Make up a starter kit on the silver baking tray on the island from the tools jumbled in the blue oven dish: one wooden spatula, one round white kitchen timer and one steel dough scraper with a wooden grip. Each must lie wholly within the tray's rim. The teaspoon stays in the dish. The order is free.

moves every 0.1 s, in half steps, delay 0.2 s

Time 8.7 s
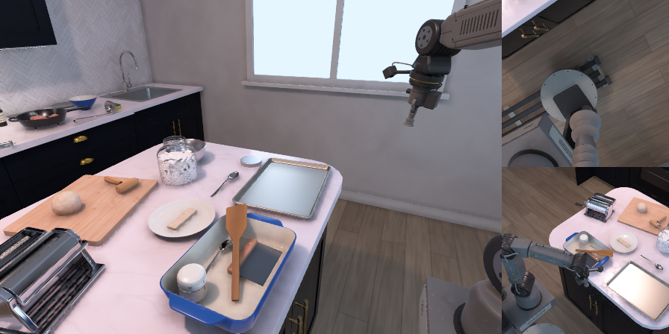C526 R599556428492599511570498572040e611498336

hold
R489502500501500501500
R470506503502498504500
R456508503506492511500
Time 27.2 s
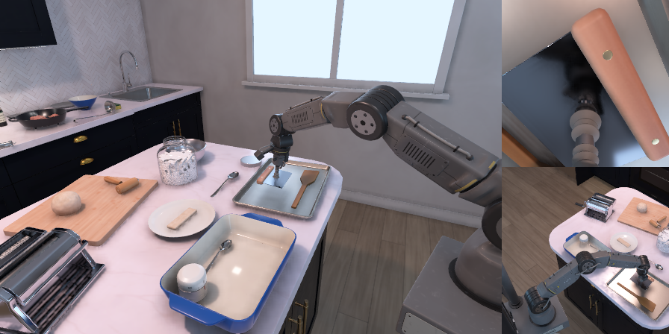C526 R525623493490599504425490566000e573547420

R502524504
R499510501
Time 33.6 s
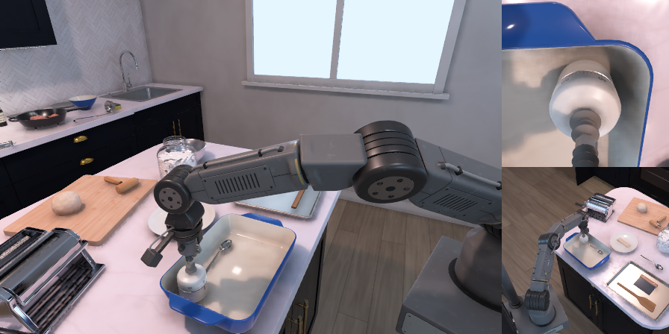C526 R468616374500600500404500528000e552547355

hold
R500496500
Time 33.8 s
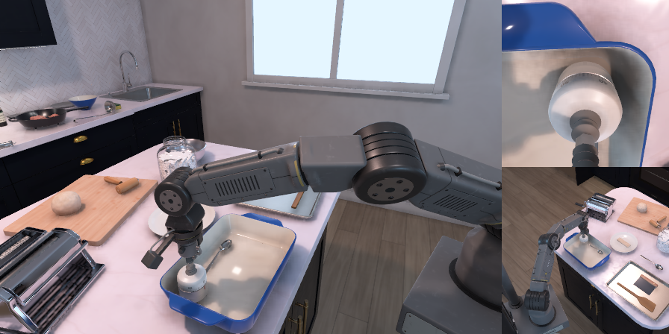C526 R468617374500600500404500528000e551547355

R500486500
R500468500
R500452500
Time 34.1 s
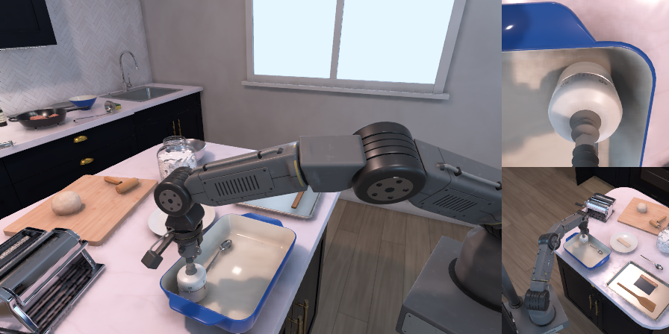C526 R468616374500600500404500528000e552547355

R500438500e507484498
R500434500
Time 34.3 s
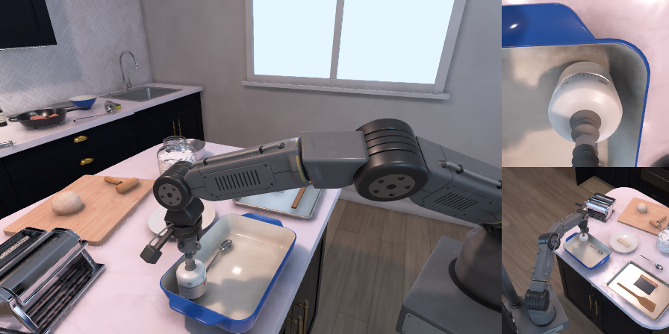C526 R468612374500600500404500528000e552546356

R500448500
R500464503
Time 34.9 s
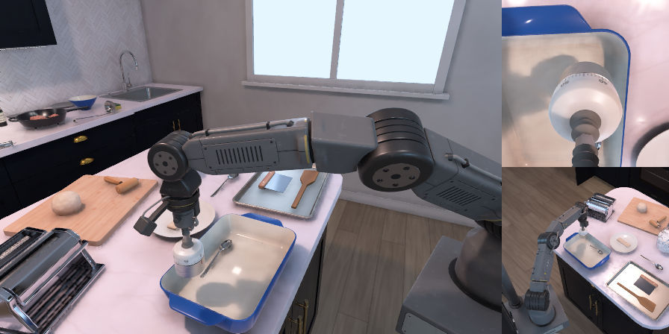C526 R468599374500600500404500528000e554542356

R506498517
R516498536
R527498560
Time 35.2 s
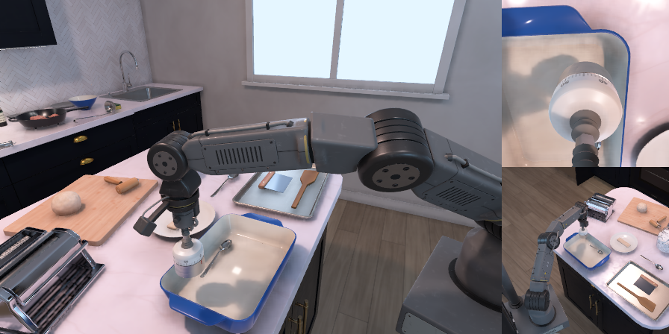C526 R468599374500600500404500528000e554542356

R534496578
R539496590
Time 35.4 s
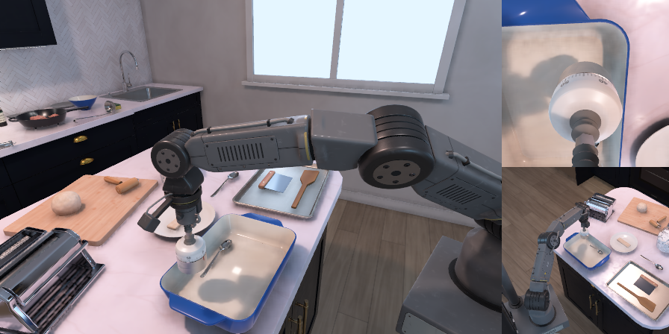C526 R470599377500600500404500528000e554541357

R542496596
R542498596
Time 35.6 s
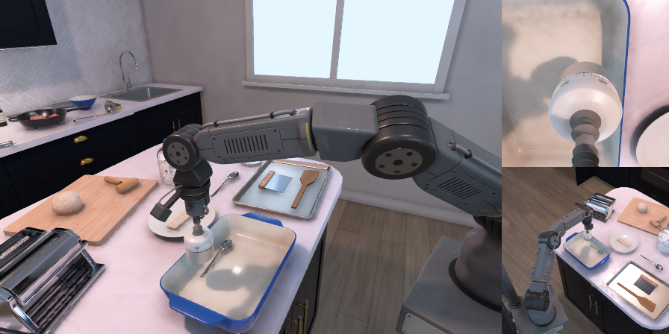C526 R473598386500600500404500528000e556537360

R542500596
R541500595e507492534
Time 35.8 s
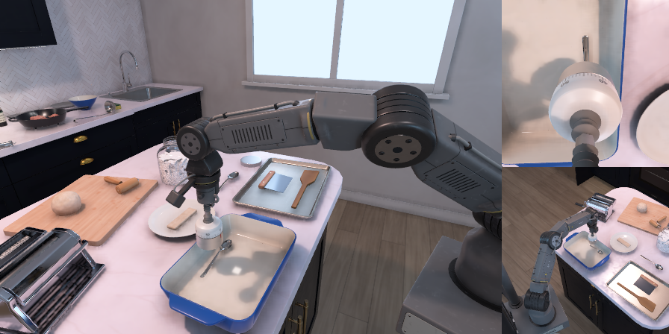C526 R478598396500600500404500528000e558534364

R542502596
R541504595
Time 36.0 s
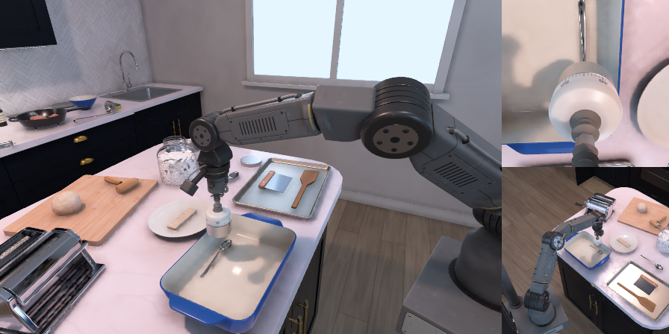C526 R482598407500600500404500528000e559533368

R542506596
R542508596
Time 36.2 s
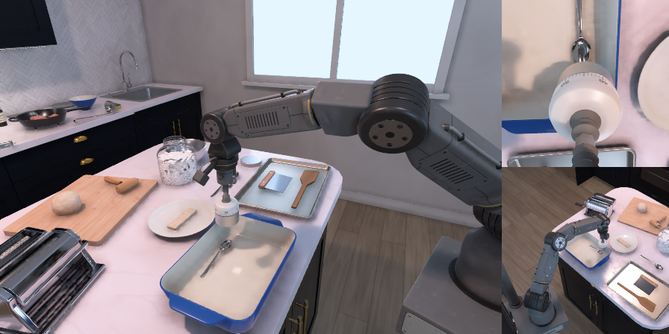C526 R487599418500600500404500528000e560532372

R542508596
R539510596
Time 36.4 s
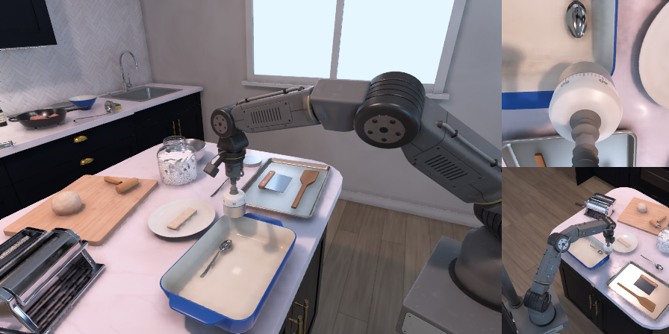C526 R491599428500600500404500528000e560532377

R541512595
R541514595
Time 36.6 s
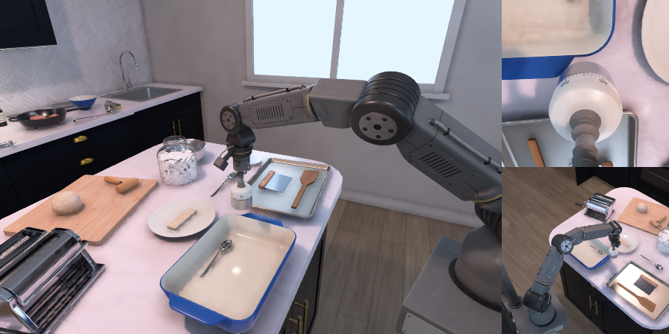C526 R496600439500600500404500528000e561533383

R542520593
R539532588
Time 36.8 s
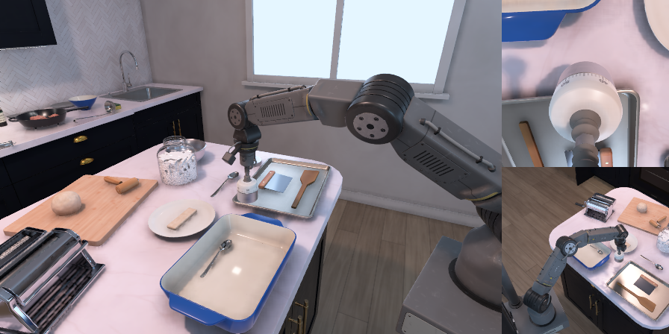C526 R500602449500600500404500528000e561535389

R534542578
R522548553
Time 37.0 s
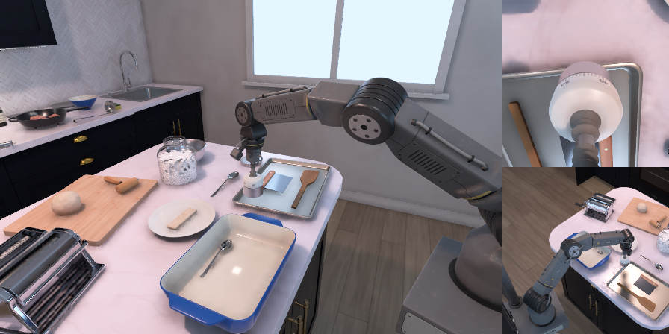C526 R505604460500600500404500528000e562538396

R511548526
R503538508e492520503
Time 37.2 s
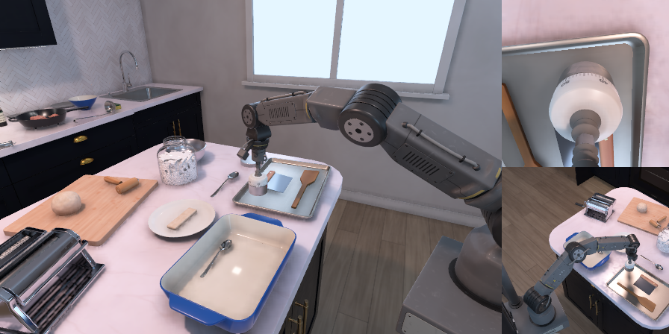C526 R509609469500600500404500528000e562542402

R501524501
hold
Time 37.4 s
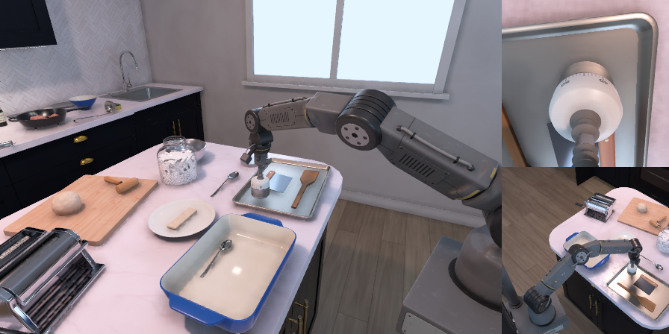C526 R510614472500600500404500528000e562546405

R500504500
hold
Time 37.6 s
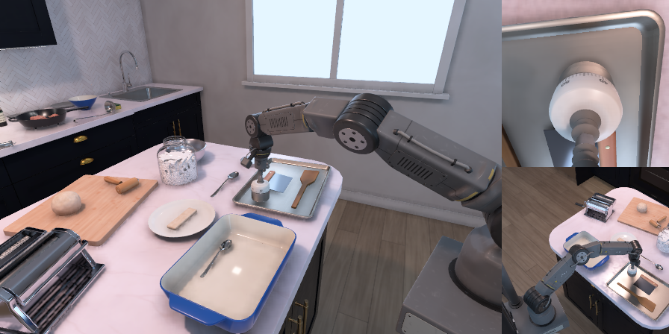C526 R510617472500600500404500528000e561547404

hold
R500504500500500500530
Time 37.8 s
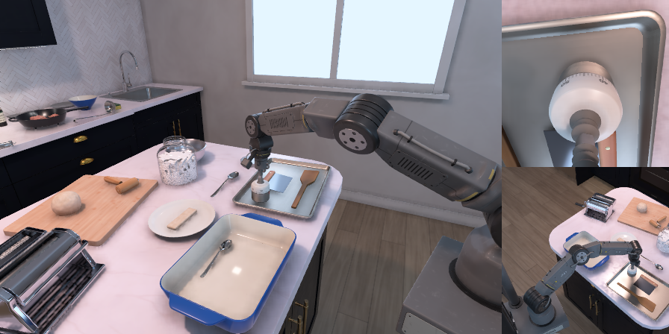C526 R510617472500600500404500528000e561547404

hold
hold
hold
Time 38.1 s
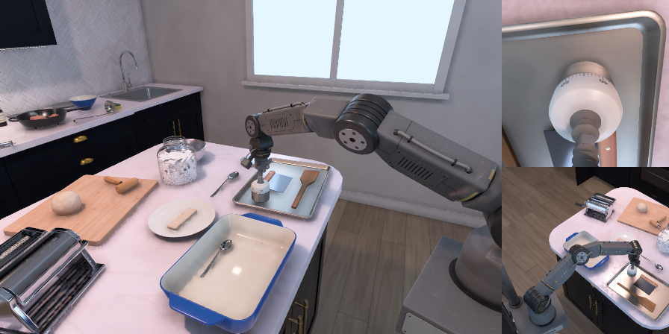C526 R510617472500600500404500528000e561547404

hold
hold
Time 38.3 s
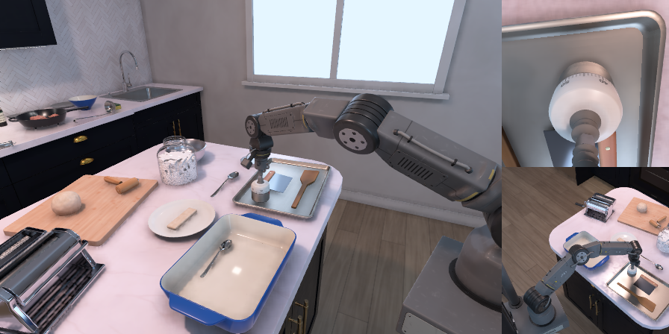C526 R510617472500600500404500528040e561547404

R500492500
R500476500
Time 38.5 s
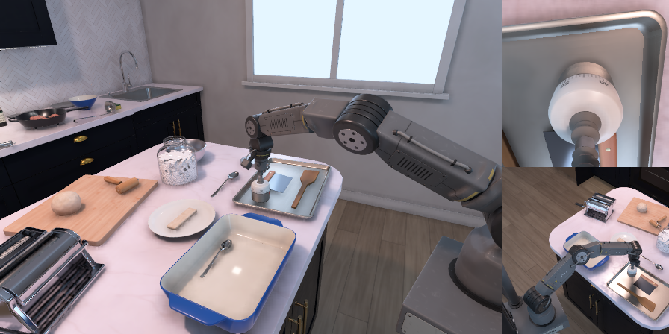C526 R510618472500600500404500528040e561547404

R500460500506500505500
R500448500513500515500
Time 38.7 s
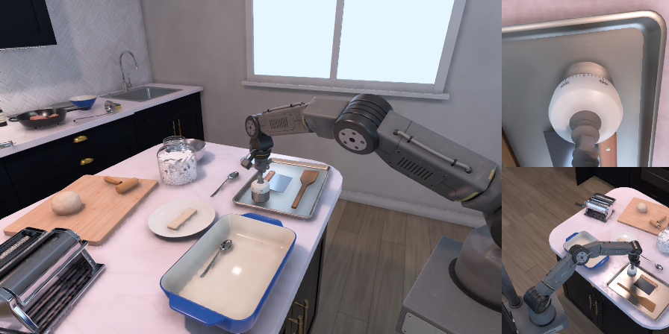C526 R510617472500600500404500528040e561547404

R500446500521500522500
R501452499524500524500
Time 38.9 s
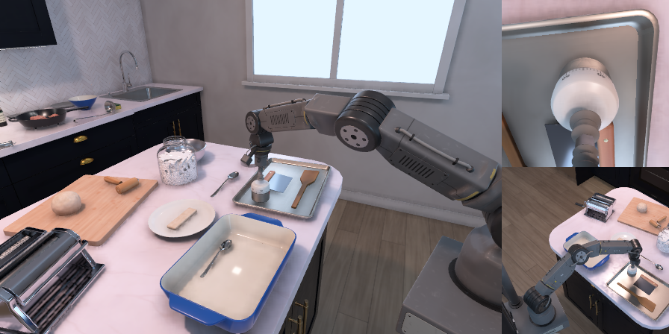C526 R510613472498600502404498528040e562544403

R501460499524500527500
R501462499524500527500
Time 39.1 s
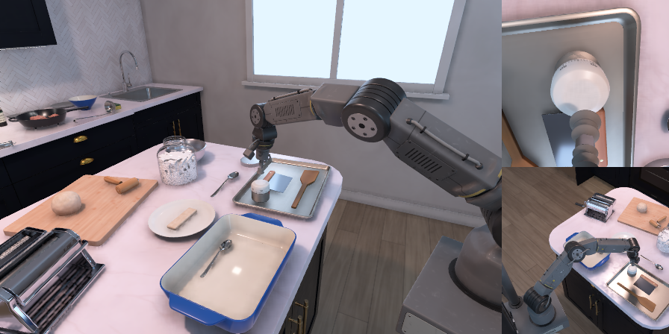C526 R510607472490599509405488527040e564537399

R501462499525500526500
R503462497527500527500
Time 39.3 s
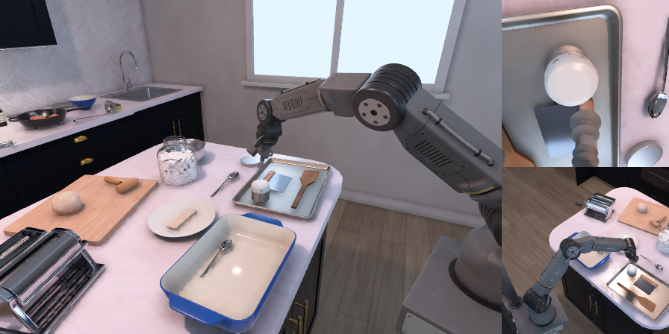C526 R510602472480596518407475526040e568530394

R504462496525500529500
R506462497524500527500
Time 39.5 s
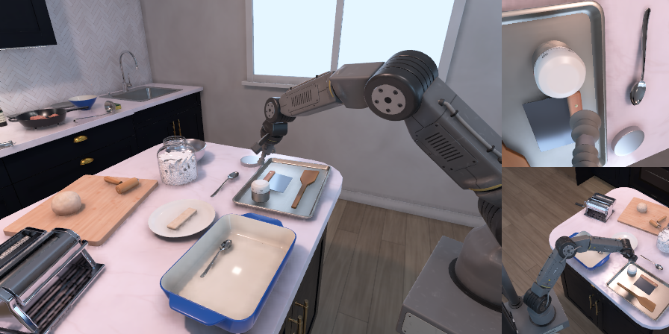C526 R510598472470592527410464523040e572524391

R507462495525500526500
R508460494524500527500
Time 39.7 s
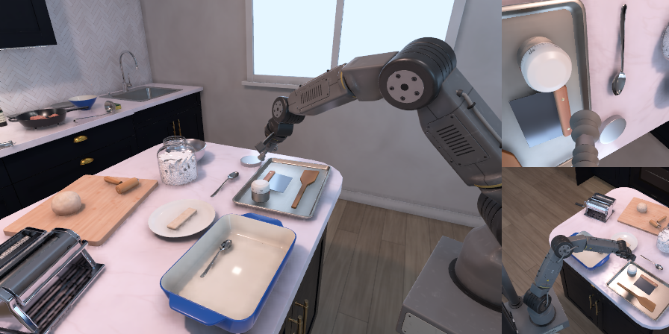C526 R511594471460585535414452519040e577518388

R511458491522500523500
R512458490516502515500
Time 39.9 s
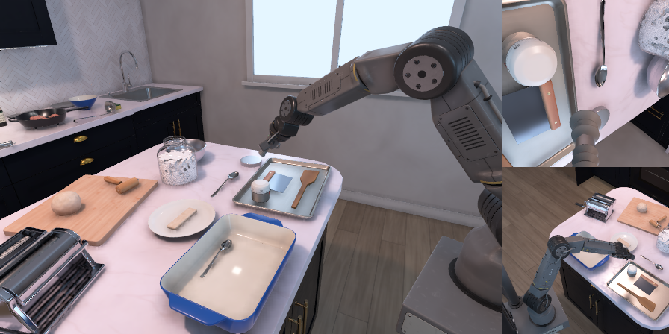C526 R511590471452577543420442514040e582514387

R507470490506500508500
R503486494
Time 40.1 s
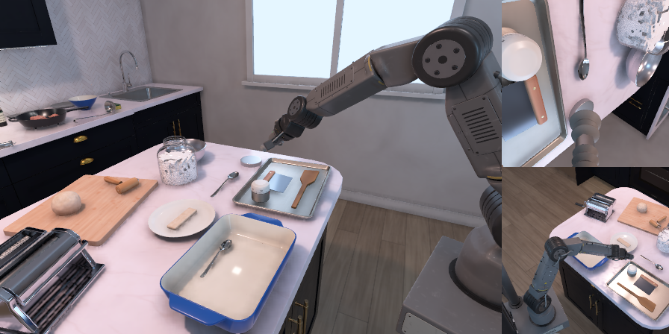C526 R513585470446568549425434508040e590510388

R501498501500500500500
hold
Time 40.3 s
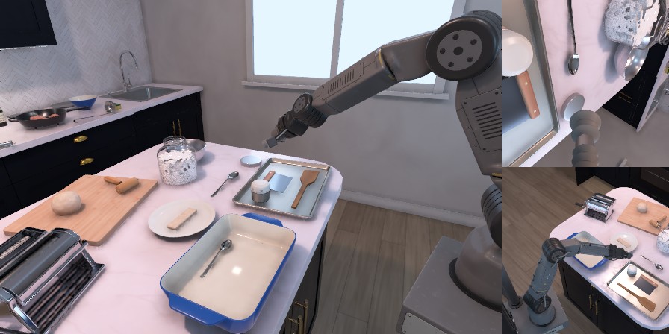C526 R514581469443565551428431507040e593508387

hold
hold
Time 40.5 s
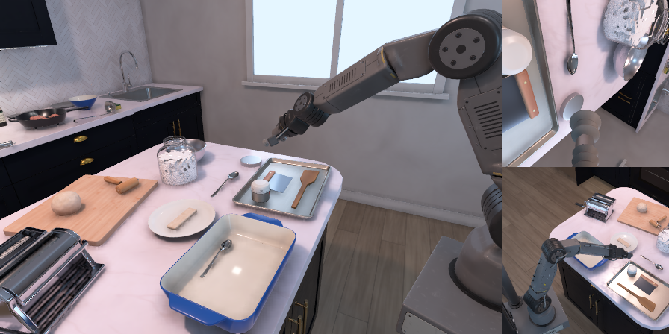C526 R514581469443565551428431507040e594507387

hold
hold
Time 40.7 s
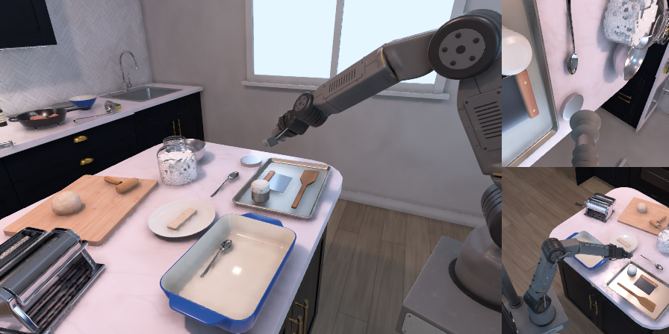C526 R514581469443564551428431507040e593508387

hold
hold
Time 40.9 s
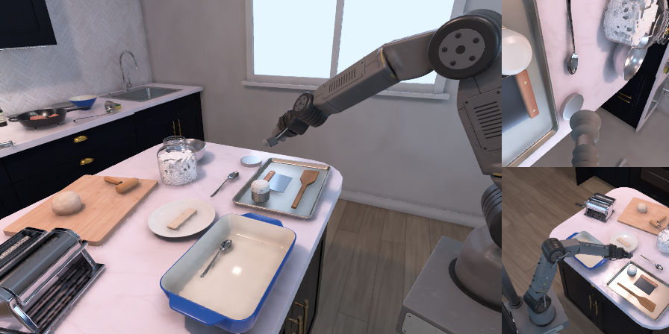C526 R514581469443565551428431507040e593508387

hold
hold
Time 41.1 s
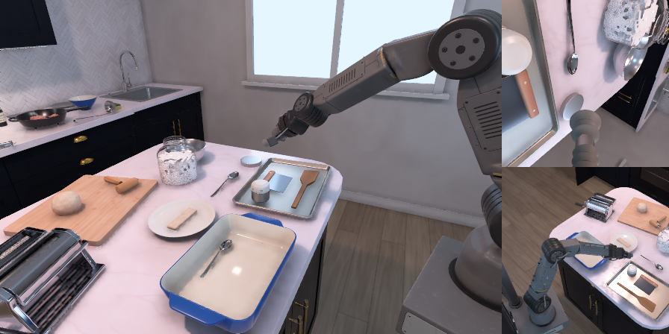C526 R514581469443565551428431507040e593508387

hold
hold
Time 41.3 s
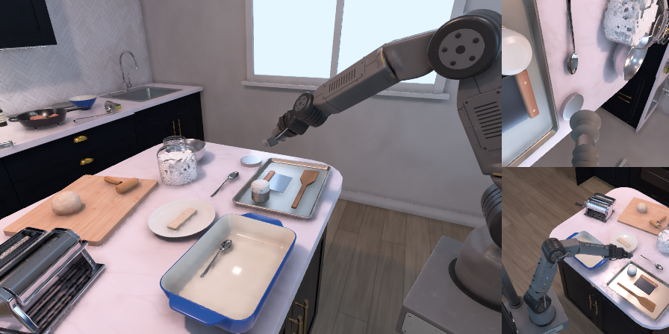C526 R514581469443565551428431507040e593508387

done
